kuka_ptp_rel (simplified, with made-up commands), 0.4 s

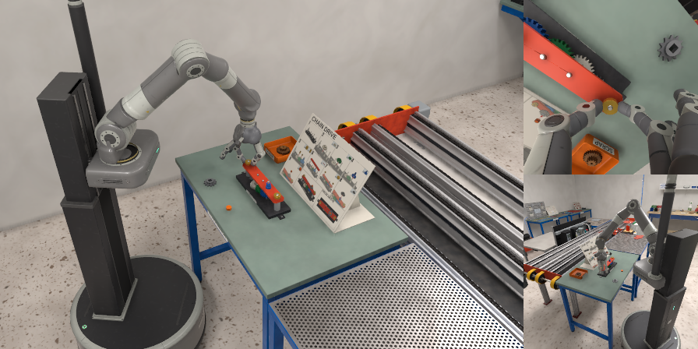R joints 1 42 39 111 -52 48 -108, 495 258 96, 0 0 -100, -93 38 0, 22, tips 0 -25 176, 30 108 169, 0 21 178, -30 106 171. Torso joints 797. Base. Camera 704 -1501 1352, -7 80 -60, 100 9 0

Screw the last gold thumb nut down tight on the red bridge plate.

PTP_REL {A1 -7.00, A2 -2.85, A3 -8.95, A4 -0.18, A5 9.96, A6 -3.46, A7 42.12}
GRIP(7.6)
SET_index({index_x 0.0, index_y -7.1, index_z 3.5})
SET_ring({ring_x 0.0, ring_y -5.9, ring_z 3.3})
